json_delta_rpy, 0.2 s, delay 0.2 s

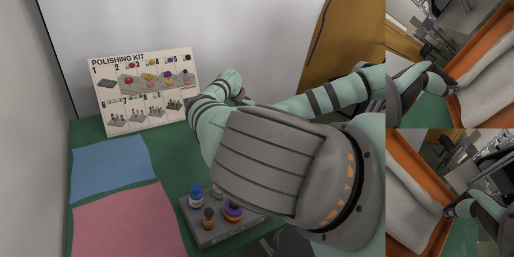R 464 50 41, 0 0 -100, 53 -85 -1, 0, tips 13 39 105, 18 45 106, 4 33 103. L 655 158 41, 0 0 -100, -50 87 0, 0, tips 11 -31 104, 18 -40 105, 5 -41 105. Base. Camera -118 299 532, 81 8 -58, 10 -99 0

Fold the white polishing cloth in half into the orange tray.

{"right": {"position": {"x": 0.7, "y": -0.8, "z": 0.6}, "thumb": {"thumb_x": -1.1, "thumb_y": -12.9, "thumb_z": 5.0}, "index": {"index_x": 0.4, "index_y": 9.0, "index_z": 3.0}, "middle": {"middle_x": -1.3, "middle_y": 8.1, "middle_z": 2.4}}, "left": {"position": {"x": 0.4, "y": -0.6, "z": 0.0}, "thumb": {"thumb_x": -0.8, "thumb_y": 9.3, "thumb_z": 3.7}, "index": {"index_x": 1.4, "index_y": -9.8, "index_z": 4.3}, "middle": {"middle_x": -0.1, "middle_y": -7.3, "middle_z": 2.0}}}
